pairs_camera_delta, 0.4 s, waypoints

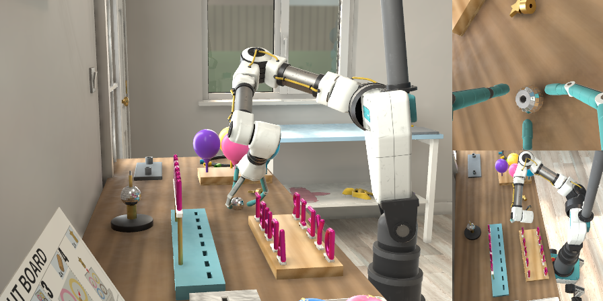R 38 154 1649, -24 65 72, 31 75 -58, 59, tips 0 -36 199, 30 18 199, -31 18 199. Base. Camera 493, 0 -98 -19

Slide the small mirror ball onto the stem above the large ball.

position x=-2 y=+7 z=+8 rotation rx=+0.0 ry=-0.1 rz=+0.1 grip=-11 thumb thumb_x=+0 thumb_y=+3 thumb_z=+0 index index_x=-1 index_y=-1 index_z=+0 middle middle_x=+2 middle_y=-1 middle_z=+1 | base forward=+0 left=+0 turn_left=+0.0
